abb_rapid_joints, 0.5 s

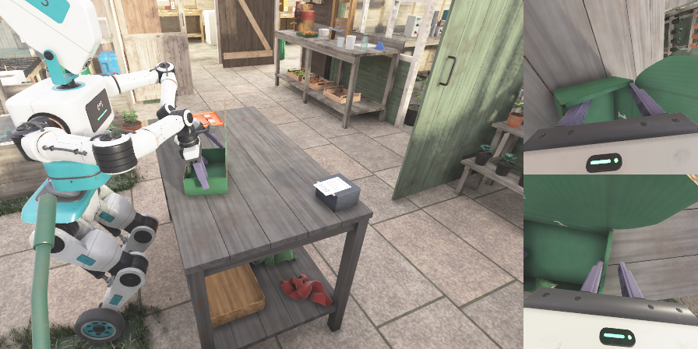R joints 97 35 -98 104 -97 82 -110, 492 -133 66, 21 -2 -98, 1 -100 2, 36. L joints 97 33 -110 121 -136 76 15, 517 104 56, 66 -1 -75, 75 8 66, 88. Torso joints 248. Base. Camera 580 -1071 689, 11 84 -54, 99 -13 1
T_ROB_R: MoveAbsJ [97.2,34.6,-98.0,104.5,-97.1,81.6,-110.0], vmax, fine, tool0;
T_ROB_R: g_MoveTo 36.3;
T_ROB_L: MoveAbsJ [96.7,32.5,-109.7,121.2,-136.1,76.0,14.5], vmax, fine, tool0;
T_ROB_L: g_MoveTo 87.5;
Set_torso [247.6];
Set_base [0.0,0.0,0.0];

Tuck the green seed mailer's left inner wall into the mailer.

T_ROB_R: MoveAbsJ [101.7,35.2,-94.6,107.0,-91.7,87.2,-105.4], vmax, fine, tool0;
T_ROB_R: g_MoveTo 35.6;
T_ROB_L: MoveAbsJ [100.0,32.6,-104.2,120.6,-123.6,78.4,13.6], vmax, fine, tool0;
T_ROB_L: g_MoveTo 94.3;
Set_base [0.0,-0.2,0.0];
